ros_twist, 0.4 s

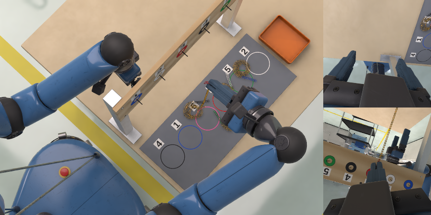R 557 -87 369, -1 90 -44, -85 -24 -46, 1. L 445 119 181, 0 0 -100, 0 -100 0, 94. Camera 290 -190 1480, 13 13 -98, 74 -67 0

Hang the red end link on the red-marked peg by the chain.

right_twist: {linear: {x: 0.024, y: 0.078, z: 0.018}, angular: {x: 0.25, y: 0.24, z: -0.13}}
right_gripper: {position: 0.003}
left_twist: {linear: {x: 0.000, y: 0.000, z: 0.000}, angular: {x: 0.00, y: 0.00, z: 0.00}}
left_gripper: {position: 0.094}
